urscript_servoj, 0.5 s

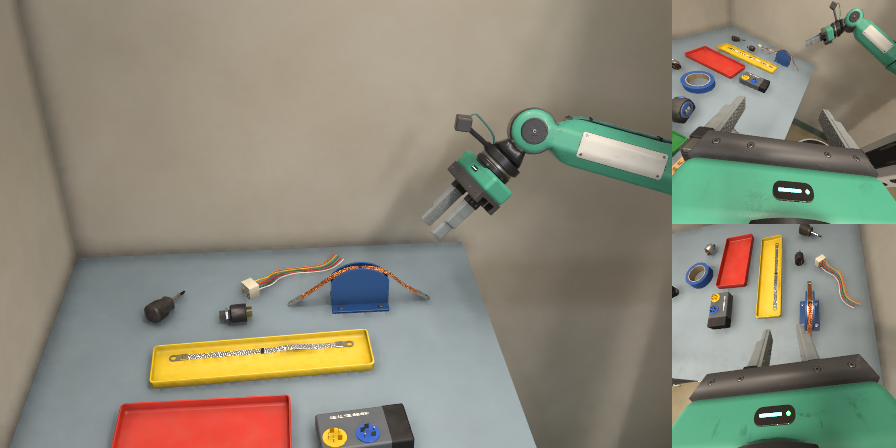R joints -16 -4 27 117 30 -61 149, 461 -377 185, 73 8 -68, 4 -100 -6, 36. L joints -1 30 -5 100 98 -76 108, 477 206 263, 13 -93 -34, -98 -18 11, 110. Torso joints 886. Base. Camera 823 601 862, -17 -82 -55, -98 20 0
servoj([-0.2749, -0.0673, 0.4625, 2.0392, 0.5196, -1.0687, 2.5975]) # right
rq_move(172) # right
servoj([-0.0233, 0.5264, -0.0851, 1.7487, 1.7105, -1.3205, 1.8765]) # left
rq_move(0) # left
set_torso([0.886])
set_base([0.000, 0.000, 0.0000])

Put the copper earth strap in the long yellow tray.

servoj([-0.2073, -0.1001, 0.4916, 1.8420, 0.2534, -1.0565, 2.7039]) # right
set_base([0.000, 0.000, -0.0002])
